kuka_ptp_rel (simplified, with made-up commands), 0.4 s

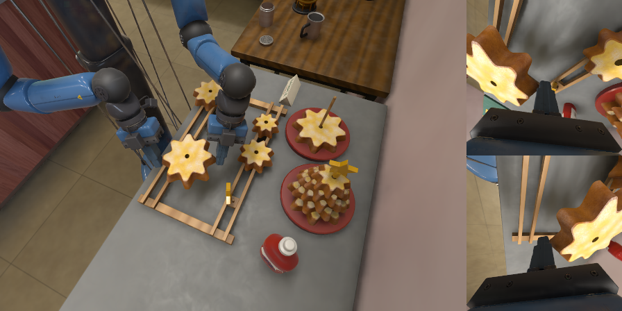R joints -31 -33 139 -19 -89 81, 301 -169 139, 41 -14 -90, 74 62 24, 0. L joints -27 6 106 22 -95 -15, 432 -58 139, 6 -44 -89, 74 62 -26, 0. Torso joints 828. Base. Camera 661 -264 712, -32 36 -88, 78 62 -3

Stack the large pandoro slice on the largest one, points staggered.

R: PTP_REL {A1 -1.51, A2 11.85, A3 -3.69, A4 3.30, A5 -4.72, A6 -11.25}
L: PTP_REL {A1 10.96, A2 -1.95, A3 6.01, A4 -0.18, A5 -3.54, A6 2.27}
